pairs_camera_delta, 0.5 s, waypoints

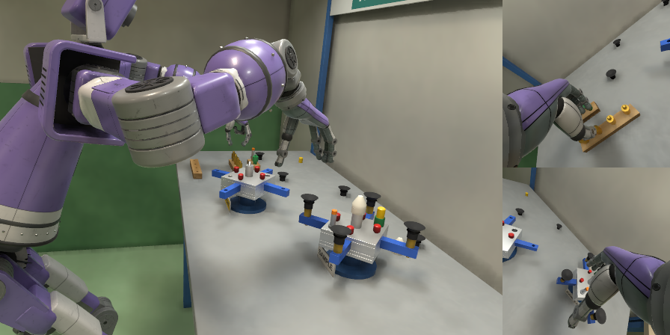R 107 -20 790, -6 95 31, 84 -12 53, 96, tips 15 -12 123, 21 106 124, 4 106 125, -13 107 122. L -55 -98 1446, -6 95 30, -99 -1 -16, 35, tips 15 -22 124, 24 -72 125, 6 -71 126, -10 -40 66. Base. Camera 468, 6 -95 -31

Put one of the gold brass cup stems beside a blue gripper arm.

R: position x=+0 y=+0 z=+0 thumb thumb_x=+0 thumb_y=+0 thumb_z=+0 ring ring_x=+0 ring_y=+0 ring_z=+0 | L: position x=-6 y=+58 z=+33 rotation rx=+0.3 ry=+0.1 rz=-0.2 grip=-1 thumb thumb_x=+0 thumb_y=+0 thumb_z=+0 index index_x=+0 index_y=+0 index_z=+0 middle middle_x=+0 middle_y=-1 middle_z=+0 ring ring_x=+0 ring_y=+0 ring_z=-1 | base forward=+0 left=+0 turn_left=+0.0
